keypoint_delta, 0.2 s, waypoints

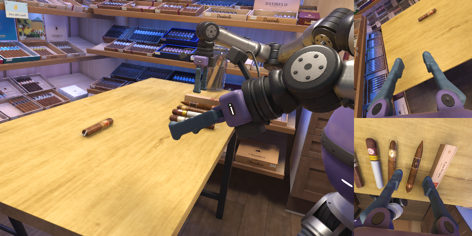R 110 218 1036, 0 100 0, 44 0 90, 49. L 35 162 440, -72 54 44, 58 10 81, 46. Camera 307, 3 32 95, 100 -9 0

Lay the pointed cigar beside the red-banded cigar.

R502501502500500497503499506 L500500500
